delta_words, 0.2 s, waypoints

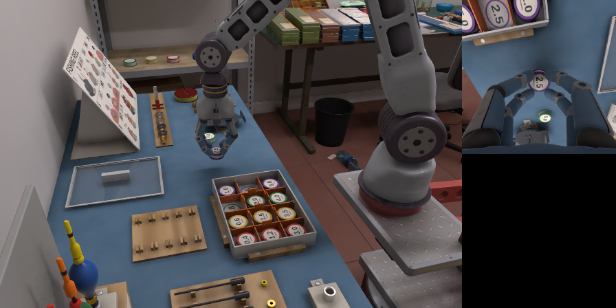R -41 511 831, 0 100 0, -100 0 -10, 16, tips 19 -14 146, 18 17 147, -18 17 147, -18 -16 147. Camera 583, 0 54 84, 100 0 0

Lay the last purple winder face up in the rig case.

R right 79 down 2 near 104 ccw 8 tipright 1 close 15t500502499i500495498m500495498r500507498
